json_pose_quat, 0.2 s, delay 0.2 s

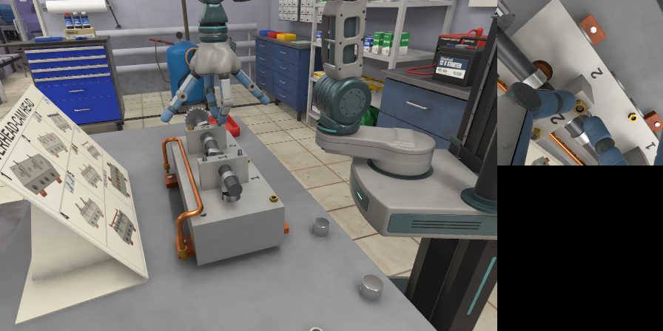R 513 55 186, 1 0 -100, -51 86 0, 19, tips 0 -20 158, 124 0 139, 0 19 157, -121 0 141. Base. Camera 386 738 413, 8 -88 -47, -100 -8 -3
{"arm": {"position": [0.513, 0.055, 0.186], "rotation": [0.003, -0.263, 0.965, 0.000], "gripper": 0.019, "thumb": [0.000, -0.020, 0.158], "index": [0.124, 0.000, 0.139], "middle": [0.000, 0.019, 0.157], "ring": [-0.121, 0.000, 0.141]}, "base": [0.000, 0.000, 0.000]}

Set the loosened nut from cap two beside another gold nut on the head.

{"arm": {"position": [0.514, 0.055, 0.184], "rotation": [0.001, 0.168, 0.986, 0.000], "gripper": 0.010, "thumb": [0.000, -0.014, 0.158], "index": [0.124, 0.000, 0.138], "middle": [0.000, 0.014, 0.158], "ring": [-0.124, 0.000, 0.138]}}
